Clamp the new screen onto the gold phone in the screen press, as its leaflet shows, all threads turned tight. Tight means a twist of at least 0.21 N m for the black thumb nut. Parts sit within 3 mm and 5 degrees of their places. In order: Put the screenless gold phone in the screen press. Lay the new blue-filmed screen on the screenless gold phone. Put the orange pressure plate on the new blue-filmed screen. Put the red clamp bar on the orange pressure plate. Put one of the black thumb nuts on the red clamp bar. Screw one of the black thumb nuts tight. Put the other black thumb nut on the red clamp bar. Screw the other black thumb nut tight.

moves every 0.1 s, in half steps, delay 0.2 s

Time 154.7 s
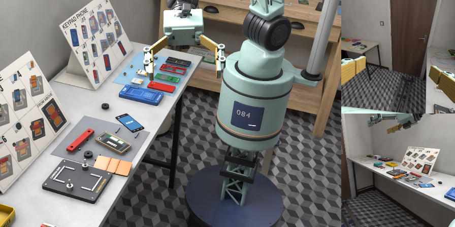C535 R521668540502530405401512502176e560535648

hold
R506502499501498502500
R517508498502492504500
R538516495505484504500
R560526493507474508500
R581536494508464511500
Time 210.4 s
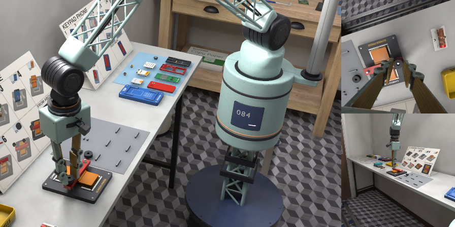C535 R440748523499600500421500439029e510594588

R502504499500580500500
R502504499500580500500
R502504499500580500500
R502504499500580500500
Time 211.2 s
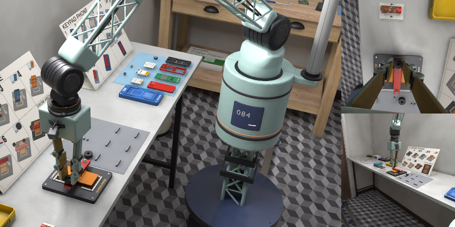C535 R440748523500600500414500551029e509594588

hold
R500500500498490501500
R500500500498460501500
R500500500500432500500
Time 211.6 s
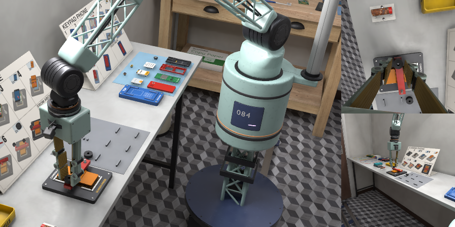C535 R440748523500600500415500553037e509594588

R500498500500422500500
R500500500500422500500
R500500500500422500500
R500500500500422500500
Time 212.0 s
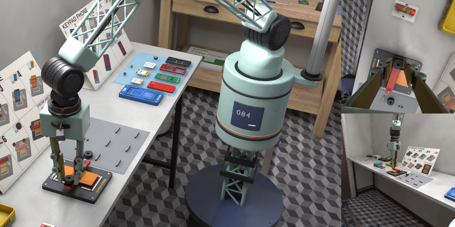C535 R440748523500600500400500499037e509594588

R500500500500422500500
R500500500500422500500
R500500500500422500500
R500500500500422500500
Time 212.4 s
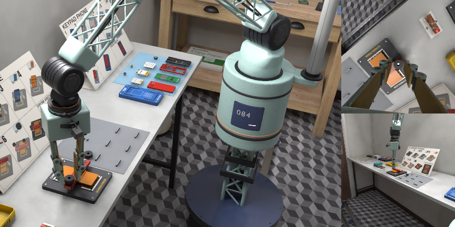C535 R440748523500600500418500442037e509594588

R500500500500422500500
R500502500500422500500
R500500500500422500500
R500498500500422500500
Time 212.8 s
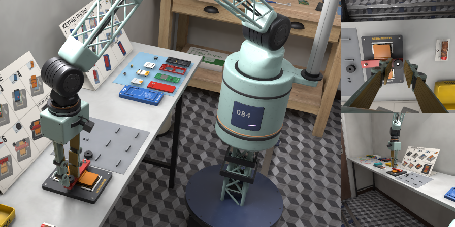C535 R440748523500600500466500406037e509594588

R500500500500422500500
R500500500500422500500
R500500500500422500500
R500500500500422500500
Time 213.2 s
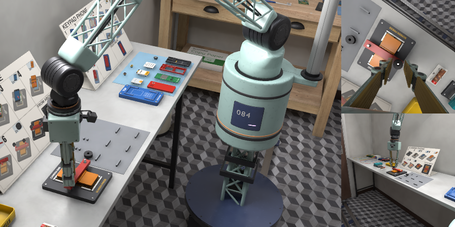C535 R440748523500600500526500403037e509594588

R500500500500422500500
R500500500500422500500
R500500500500422500500
R500500500500422500500
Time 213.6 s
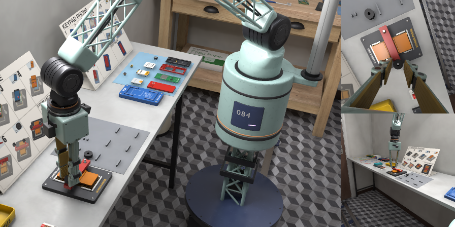C535 R440748523500600500576500435037e509594588

R500500500500422500500
R500500500500422500500
R500500500498422501500
R500500500498422501500
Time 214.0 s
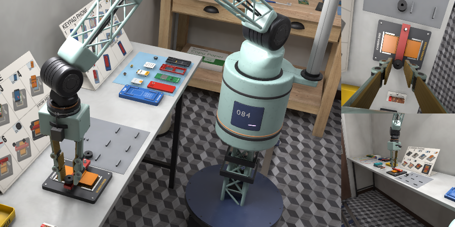C535 R440748523501600500600499491037e509594588

R500500500500422500500
R500500500500422500500
R500500500500422500500
R501500502500422500500
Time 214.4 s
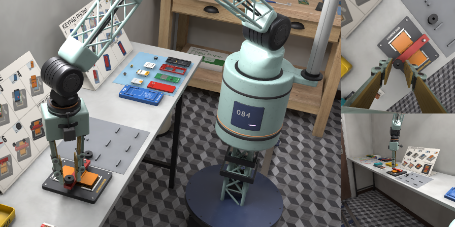C535 R440748523500600500587500550037e509594588

R500502500500422500500
R500500500500422500500
R500498500500422500500
R500500500500436500500
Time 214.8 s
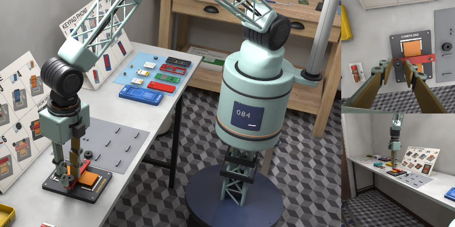C535 R440748523500600500543500590037e509594588

R500500500498468501500
hold
R500500500
R500502500500502500485
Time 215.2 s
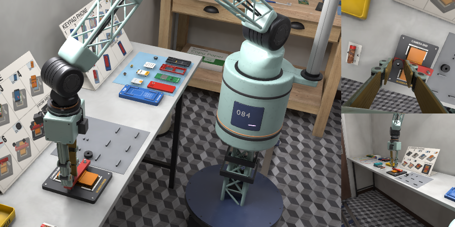C535 R440748523500600500514500599037e509594588

R500500500
hold
hold
hold
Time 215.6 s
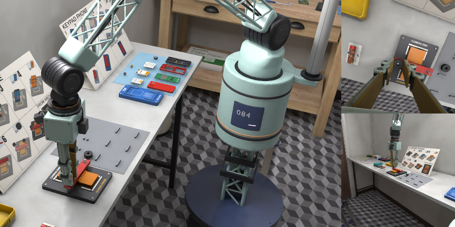C535 R440748523500600500515500599027e509594588

R500500500500500500492
hold
hold
R500500500500534500504
R500500500502568499500
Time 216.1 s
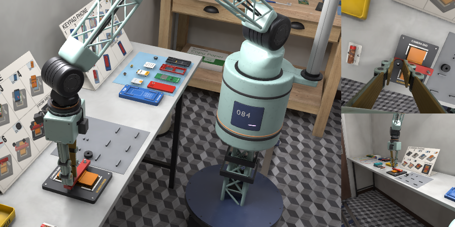C535 R440748523500600500515500599027e509594588

R500500500502578499500
R500500500500578500500
R500500500500578500500
R501500502502578499500
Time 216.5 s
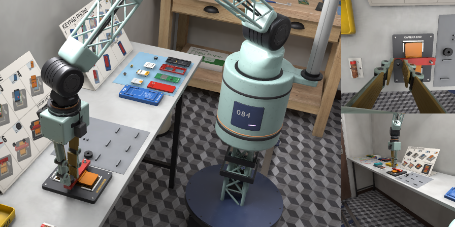C535 R440748523500600500560500580027e509594588

R501500502500578500500
R501500502500578500500
R501500502502580499500
R501500502502580499500
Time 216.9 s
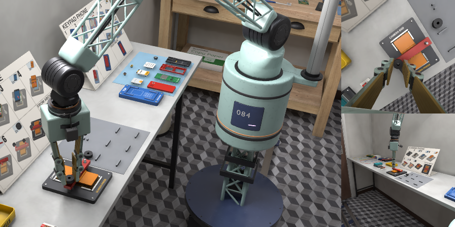C535 R440748523500600500595501532027e509594588

R501500502500578500500
R501500502499578498500
R501500502501578497500
R501500502502578499500
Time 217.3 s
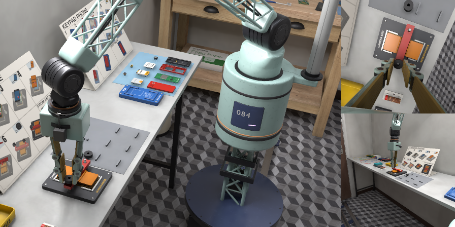C535 R440748523499600500596501472027e509594588

R501500502500578500500
R501500502499580498500
R501500502500578500500
R503500501500578500500
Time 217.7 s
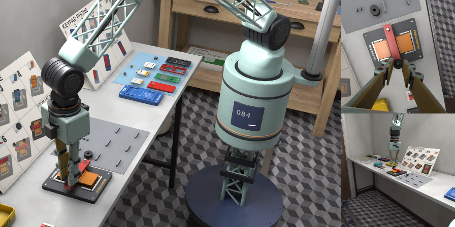C535 R439748523500600500562500422027e509594588

R503500501499580498500
R503500501501578497500
R503500501499578498500
R503500501499578498500
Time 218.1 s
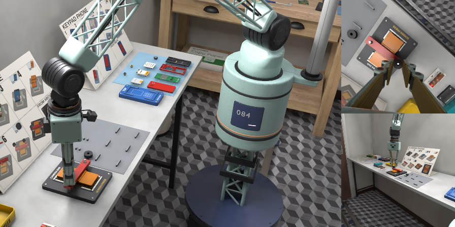C535 R439749523499600500506500400027e509594588

R503500501499578498500
R503500501499578498500
R502500499499580498500
R502500499499580498500
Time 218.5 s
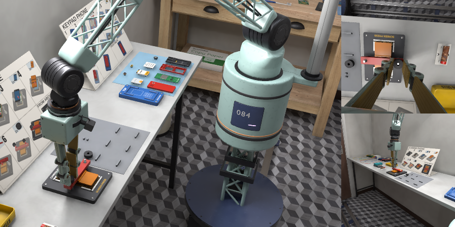C535 R439749523499600500448500415027e509594588

R502500499500578500500
R502500499500578500500
R502500499499578498500
R502500499499578498500
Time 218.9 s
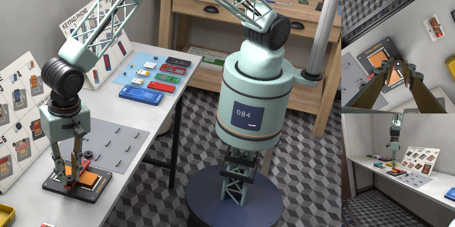C535 R440749523500600501408500460027e509594588

R502500499500580500500
R502500499500578500500
R502500499500578500500
R500500500500568500510
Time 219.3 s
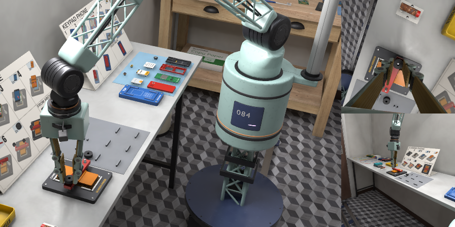C535 R440749523500600500402500520027e509594588

R500500500500538500500
hold
hold
R500500500500488500500
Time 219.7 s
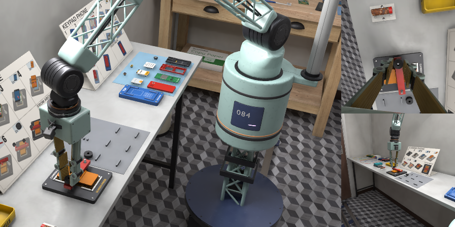C535 R440749523500600500418500557037e509594587

R500500500500460500500
R500500500500432500500
R500500500500422500500
R500500500500422500500
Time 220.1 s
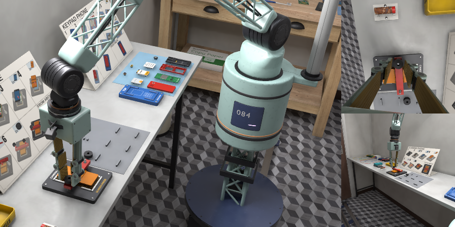C535 R440749523500600500408500538037e509594587

R500500500499422498500
R500500500499422498500
R500500500500422500500
R500500500500422500500
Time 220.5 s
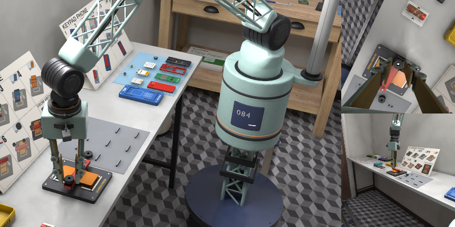C535 R440749523500600500402500478037e509594588

R500500500500422500500
R500500500500422500500
R500500500500422500500
R500500500500422500500
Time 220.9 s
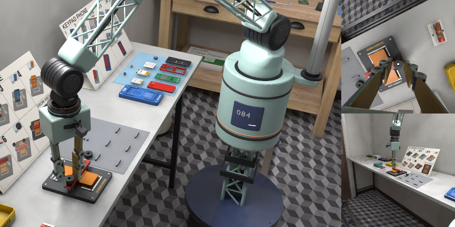C535 R440749523500600500432500426037e509594588

R500500500500422500500
R500500500500422500500
R500500500500422500500
R500500500500422500500
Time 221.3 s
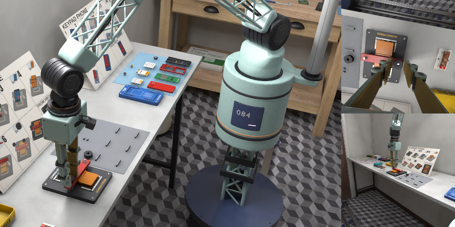C535 R440749523500600500487500401037e509594588

R500500500500422500500
R500500500500422500500
R500500500500422500500
R500500500500422500500
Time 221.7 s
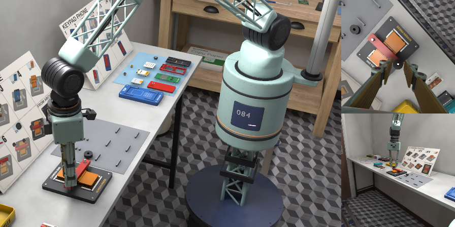C535 R440749523500600500546500411037e509594588

R500500500500422500500
R500500500500422500500
R500500500500422500500
R500500500500422500500
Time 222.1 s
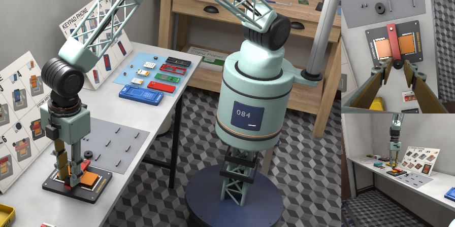C535 R440749523500600500588500453037e509594588

R500500500500422500500
R500500500500422500500
R500500500500422500500
R500500500500422500500
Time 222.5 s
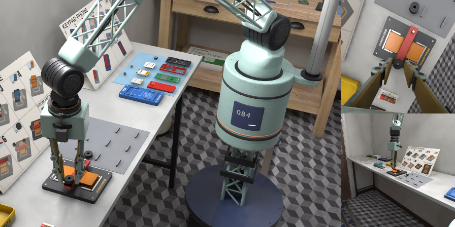C535 R440749523500600500599500512037e509594588

R500500500500422500500
R500500500500422500500
R500500500500422500500
R500500500500422500500
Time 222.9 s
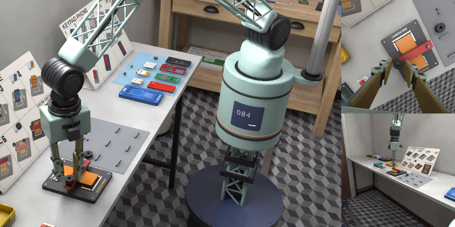C535 R440749523500600500574500567037e509594588

R500500500500422500500
R500500500500424500500
R500500500500422500500
R500500500500424500500
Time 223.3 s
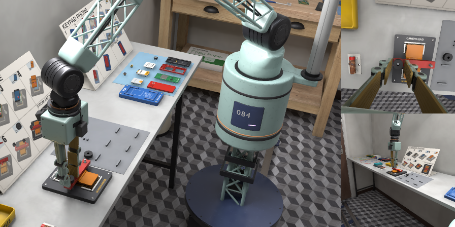C535 R440749523500600500523500597037e509594588

R500500500500450500500
R500500500500482500500
hold
R500500500500500500485
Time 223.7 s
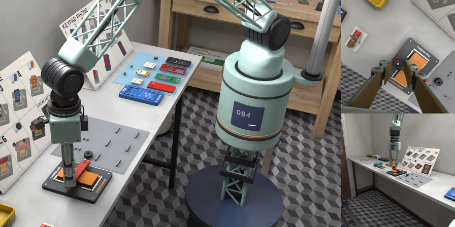C535 R440749523500600500478500598037e509594588

hold
hold
hold
hold
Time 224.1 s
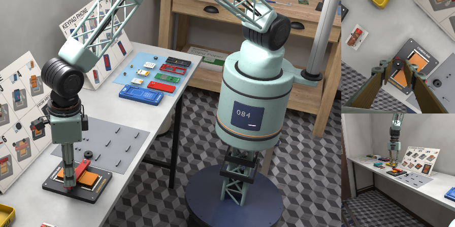C535 R440749523500600500478500597027e509594588

hold
R500500500500500500493
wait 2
R500500500500534500500
R500500500500568500500
R500500500500578500500
R500500500500578500500
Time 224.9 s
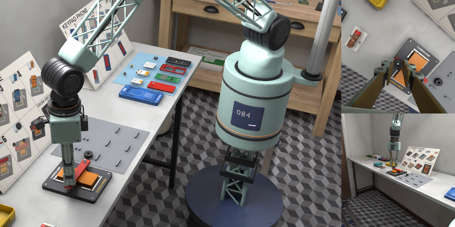C535 R440749523500600500496500600027e509594588

R500500500500578500500
R500500500500578500500
R500500500500578500500
R501500502500578500500
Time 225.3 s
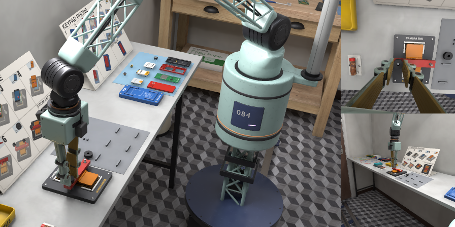C535 R440749523500600500553500585027e509594588

R501500502500578500500
R501500502500578500500
R501500502500580500500
R501500502500580500500
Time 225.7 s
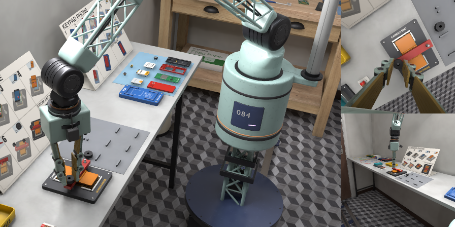C535 R440749523500600500592500539027e509594588

R501500502500578500500
R501500502500576500500
R501500502500578500500
R501500502500578500500
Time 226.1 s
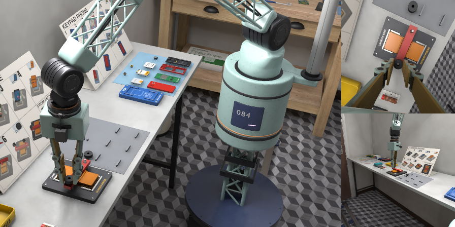C535 R440749523500600500598500479027e509594588

R501500502500578500500
R501500502500578500500
R501500502500580500500
R503500501500578500500
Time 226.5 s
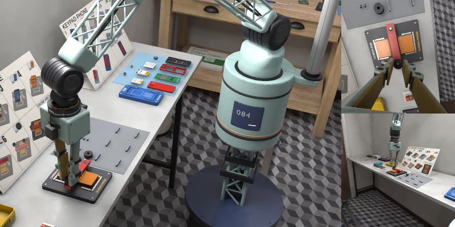C535 R440749523500600500569500427027e509594588

R503500501500578500500
R501500502500578500500
R501500502500578500500
R503500501500578500500
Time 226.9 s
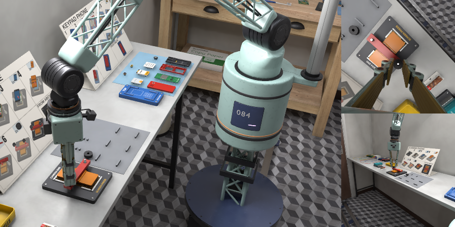C535 R440749523500600500514500401027e509594588

R503500501500578500500
R502500499500578500500
R502500499500578500500
R502500499499578498500
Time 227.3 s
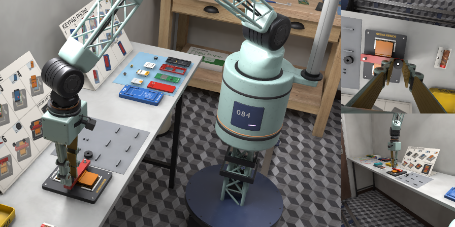C535 R440749523500600500455500411027e509594588

R500500500499578498500
R500500500500578500500
R502500499500578500500
R502500499500578500500
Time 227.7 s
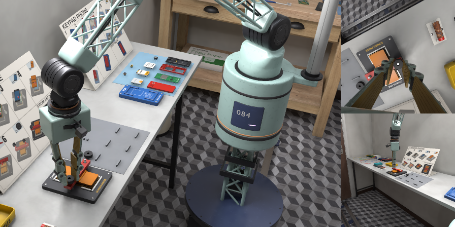C535 R440749523500600500412500452027e509594588

R502500499500578500500
R500500500500578500500
R500500500500578500500
R500500500500578500510
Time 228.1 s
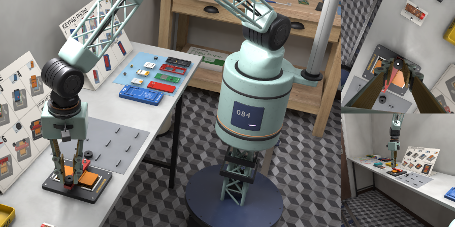C535 R440749523500600500401500511027e509594587

R500500500500558500500
R500500500500524500500
R500500500500504500500
hold
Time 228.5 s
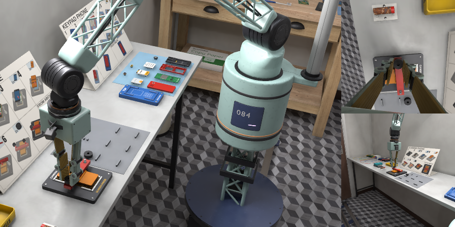C535 R440749523500600500417500556034e509594587

R500500500500478500500
R500500500500446500500
R500500500500426500500
R500500500500420500500
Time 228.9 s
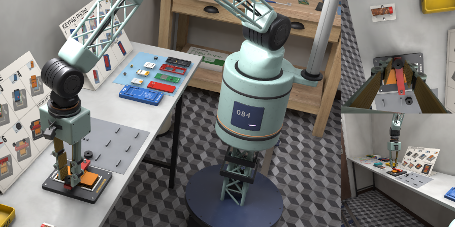C535 R440749523500600500411500545037e509594587

R500500500500422500500
R500500500499422498500
R500500500499422498500
R500500500500422500500
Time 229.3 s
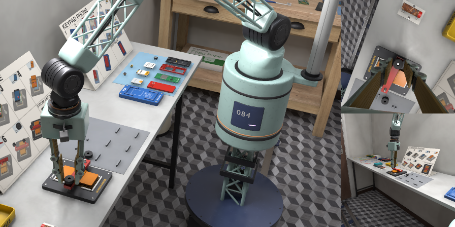C535 R440749523500600500401500487037e509594588

R502500499500422500500
R500500500500420500500
R498502501500422500500
R500500500500422500500
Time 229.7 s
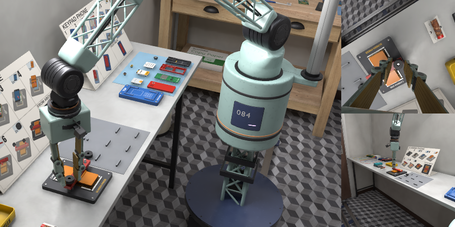C535 R440749523500600500427500432037e509594588

R500500500500422500500
R500500500500422500500
R500500500500422500500
R500500500500422500500
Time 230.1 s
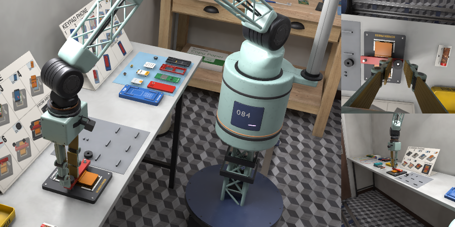C535 R440749523500600500479500402037e509594588

R500500500500422500500
R500500500500422500500
R500500500500422500500
R500500500500422500500
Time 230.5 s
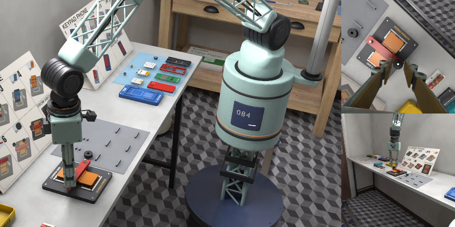C535 R440749523500600500539500408037e509594587

R500500500500422500500
R500500500500422500500
R500500500500422500500
R500500500500422500500
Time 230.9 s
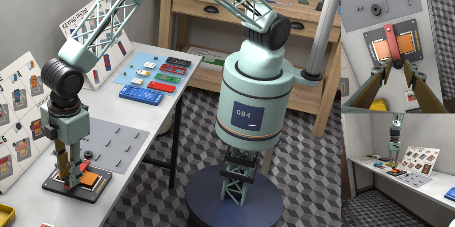C535 R440749523500600500585500447037e509594587

R500500500500422500500
R500500500500422500500
R500500500500420500500
R500500500500420500500
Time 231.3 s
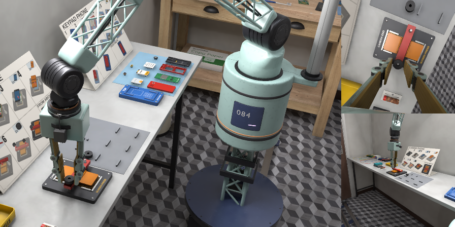C535 R440749523500600500600500505037e509594587

R500500500500422500500
R500500500500422500500
R500500500500422500500
R500500500500438500500
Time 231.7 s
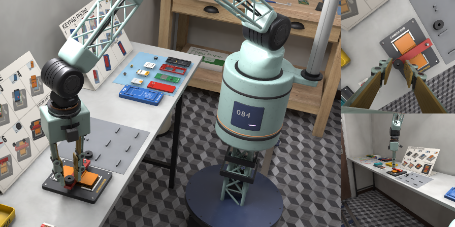C535 R440749523500600500579500561037e509594587

R500500500500470500500
R500500500500492500500
hold
R500500500500502500485
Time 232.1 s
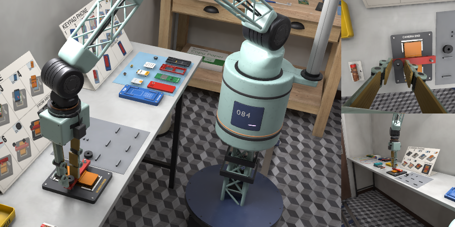C535 R440749523500600500551500586037e509594587

hold
hold
hold
hold
